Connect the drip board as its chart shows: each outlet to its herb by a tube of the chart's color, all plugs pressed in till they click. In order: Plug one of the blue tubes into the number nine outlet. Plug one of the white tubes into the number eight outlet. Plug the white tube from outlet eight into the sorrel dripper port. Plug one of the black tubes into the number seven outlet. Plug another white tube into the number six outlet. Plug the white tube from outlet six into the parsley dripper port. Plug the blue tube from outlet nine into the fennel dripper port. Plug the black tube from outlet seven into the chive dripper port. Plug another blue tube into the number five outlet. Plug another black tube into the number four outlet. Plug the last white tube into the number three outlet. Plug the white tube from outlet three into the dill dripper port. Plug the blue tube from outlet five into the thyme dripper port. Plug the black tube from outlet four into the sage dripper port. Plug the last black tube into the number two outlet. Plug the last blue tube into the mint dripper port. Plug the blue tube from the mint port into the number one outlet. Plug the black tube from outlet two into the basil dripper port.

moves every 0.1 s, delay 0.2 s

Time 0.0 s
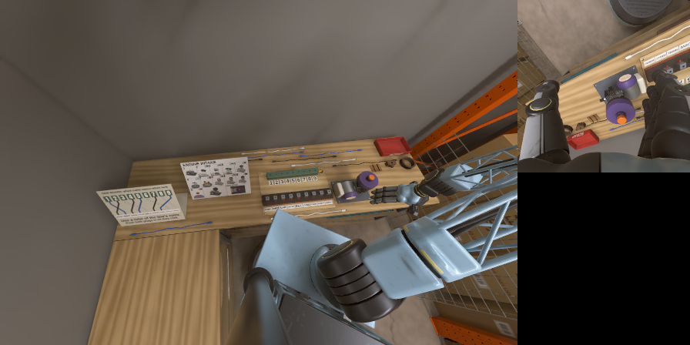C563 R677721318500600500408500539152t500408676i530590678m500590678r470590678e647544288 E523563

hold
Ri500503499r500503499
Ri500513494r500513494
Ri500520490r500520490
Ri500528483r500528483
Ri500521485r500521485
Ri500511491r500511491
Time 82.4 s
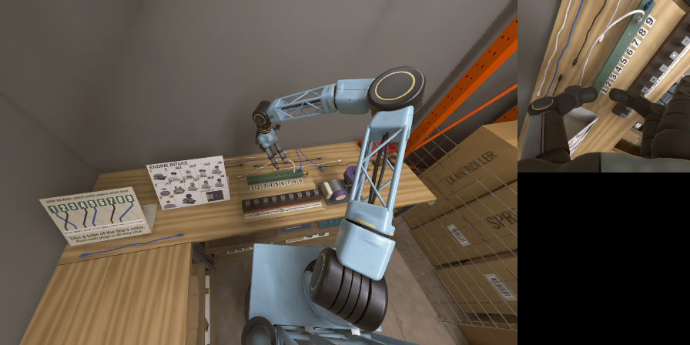C553 R512684426506600505559500419017t500478658i530625657m500519660r470625657e595564361 E503553

R451535509488525508500
R453545507492527502500
R457552506496527498500
R463556505498524497500
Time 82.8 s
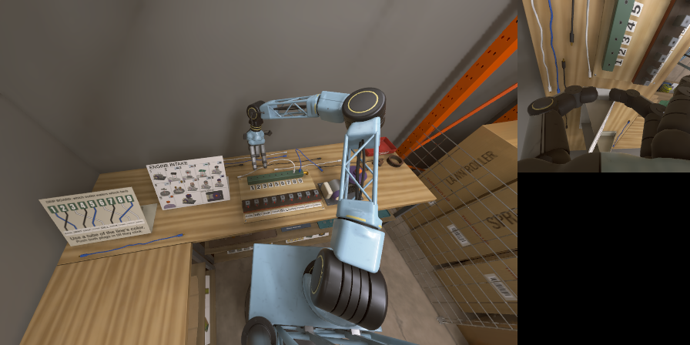C553 R491695429488598484529488405017t500478658i530625657m500519660r470625657e588583373 E503553

R470558504499521497500
R479555504499515498500
R487549503500509499500
R494539501
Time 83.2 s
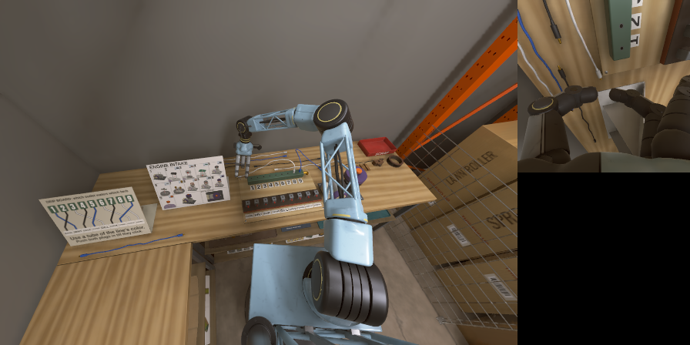C553 R477719431488598483495482402017t500478658i530625657m500519660r470625657e570597381 E503553

R498528500
R500515500
R501506500
hold
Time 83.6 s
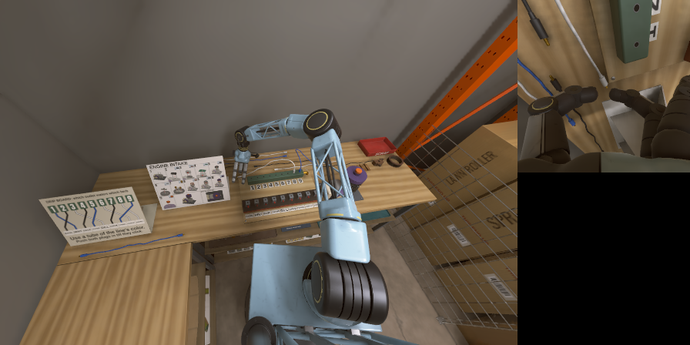C553 R474735431488598484490482402017t500478658i530625657m500519660r470625657e564609384 E503553

hold
hold
R502512501497502498500
R504524501494503496500
R503529502494503496500
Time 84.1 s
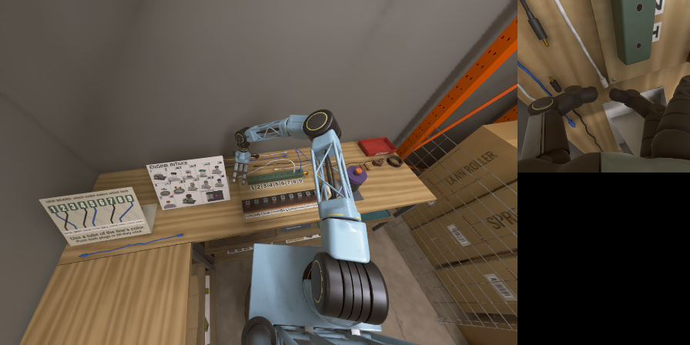C553 R474735431488598484490483402017t500478658i530625657m500519660r470625657e564609384 E503553

R502526501495503496500
R502520500497502497500
R500515500
R500507500
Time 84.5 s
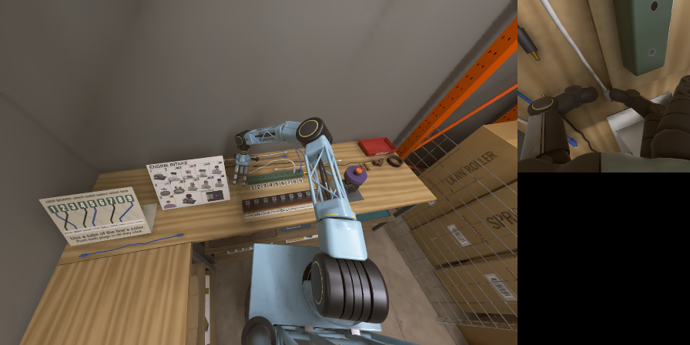C553 R476746432492597476484475405017t500478658i530625657m500519660r470625657e558620385 E503553

hold
Rt500502500m500498500
Rt500505500m500495500
Rm500495500
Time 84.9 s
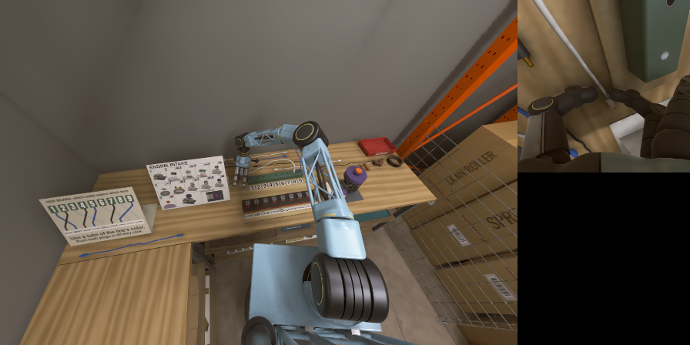C553 R476750432493597475483474405017t500478658i530625657m500519660r470625657e556623385 E503553

R500500500t500504500m500495500
Rt500504500m500495500
Rt500504500m500495500
Rt500504500m500495500
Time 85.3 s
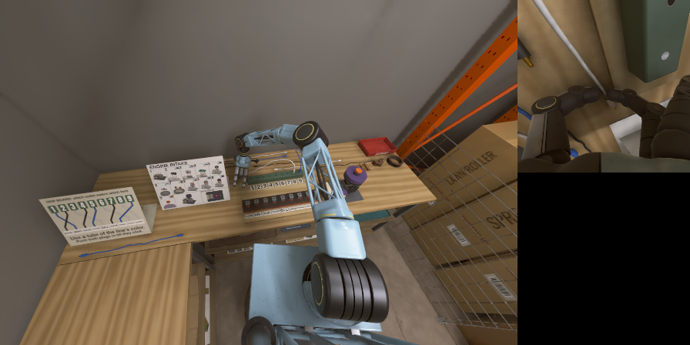C553 R476750432493597475483474405007t500483658i530625657m500513660r470625657e556623385 E503553

Rt500504500m500495500
Rt500505500m500495500
Rt500505499m500494499
Rt500506499
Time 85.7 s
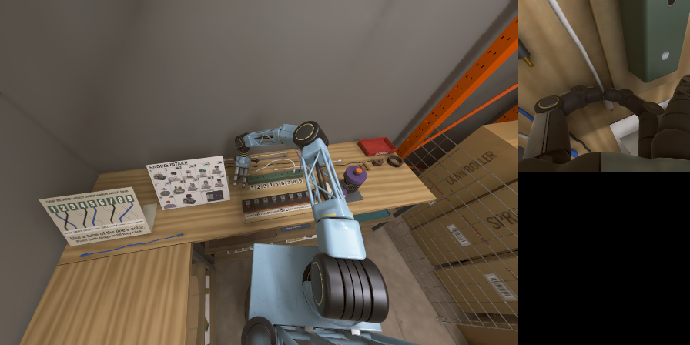C553 R476750432493597475483474405000t500486659i530625657m500509661r470625657e556623385 E503553

Rt500502498m500498498
Rt500504497i500499501m500494497r500499501
Rt500506495i500495504m500490494r500495504
Rt500508495i500491507m500487493r500491507
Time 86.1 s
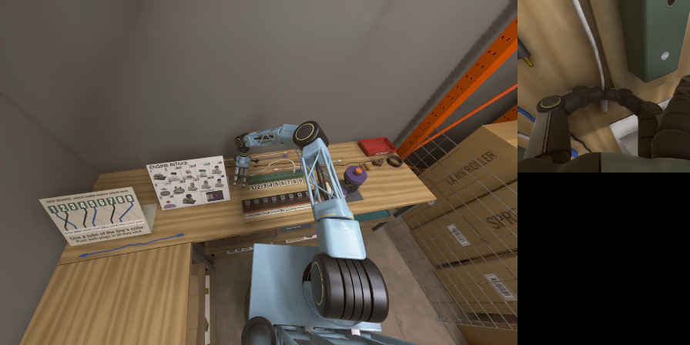C553 R476750432493597475483474405000t500488660i530625657m500508661r470625657e556623385 E503553

Ri500492506r500492506
Ri500492506r500492506
Ri500492505m500488493r500492505
Ri500492505r500492505
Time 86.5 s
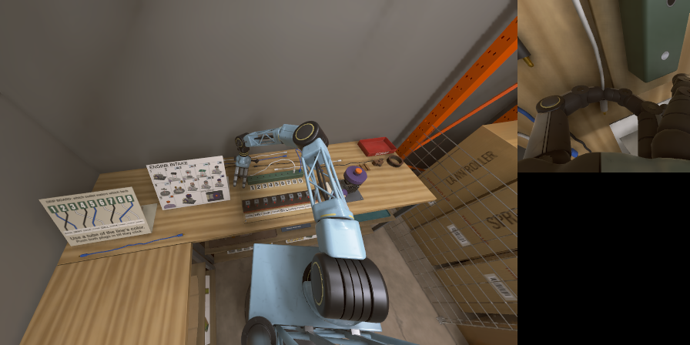C553 R476750432493597475483474405000t500488660i530616664m500508661r470616664e556623385 E503553

Ri500492505r500492505
Ri500492505r500492505
Ri500492505r500492505
Ri500491504r500491504
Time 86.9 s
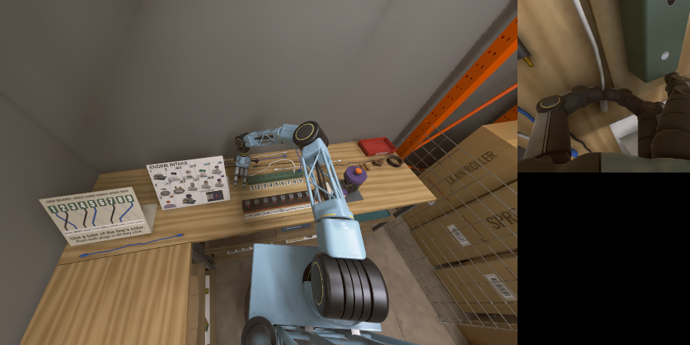C553 R476750432493597475483474405000t500488660i530606670m500508661r470606670e557623385 E503553

Rr500493503
Ri500495502r500495502
R499500500
R493500499r500498501
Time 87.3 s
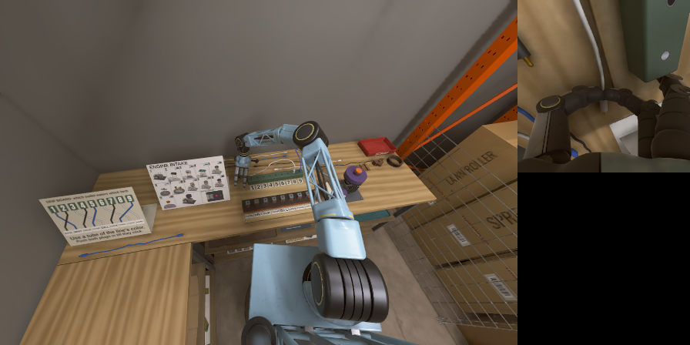C553 R476750432493597475483474405000t500488660i530596675m500508661r470596675e557623385 E503553

R485499498
R481499500
R480500502
R480500502
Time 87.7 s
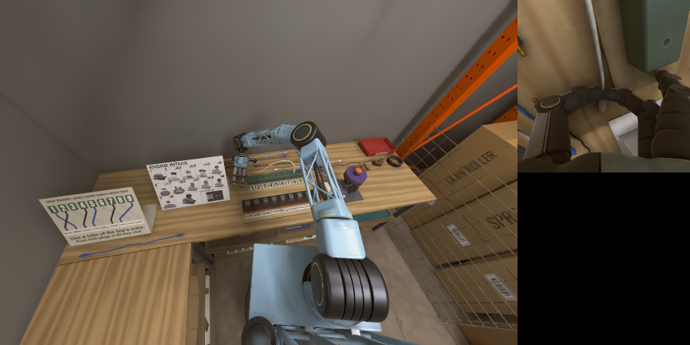C553 R471750431493597475483474405000t500488660i530595676m500508661r470595676e554623385 E503553

R482500502
R489500501
hold
hold
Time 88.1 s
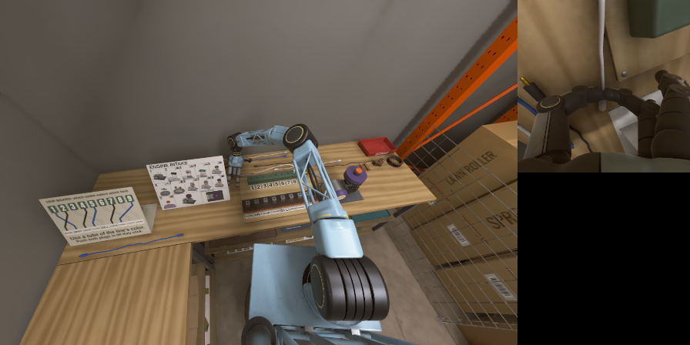C553 R463750432494597475483474405000t500488660i530595676m500508661r470595676e546626385 E503553

hold
hold
hold
hold
